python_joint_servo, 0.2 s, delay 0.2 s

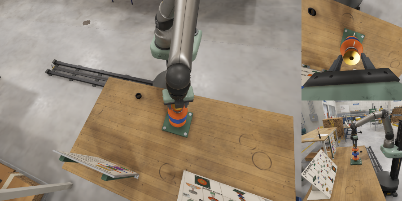R joints -49 32 -38 86 20 69 164, 551 215 1029, 0 0 -100, -39 92 0, 59. Torso joints 495. Base. Camera 801 280 1632, -36 -28 -89, -33 93 -16
arm.servo_j([-0.850, 0.562, -0.659, 1.507, 0.356, 1.197, 2.871])
arm.gripper.move(0.059)
torso.move(0.495)
base.move(0.000, 0.000, 0.000)

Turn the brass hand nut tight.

arm.servo_j([-0.735, 0.520, -0.481, 1.510, 0.249, 1.172, 2.154])
